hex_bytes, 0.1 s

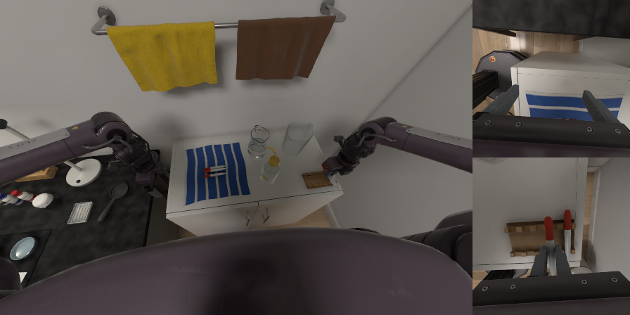R 415 634 318, 0 100 0, 99 0 17, 13. L -300 573 260, 0 100 0, -11 0 99, 110. Base. Camera 1046, 0 84 54, 100 0 0

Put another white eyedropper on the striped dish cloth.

79B7207988018007A7E82800800800800800800000800800800
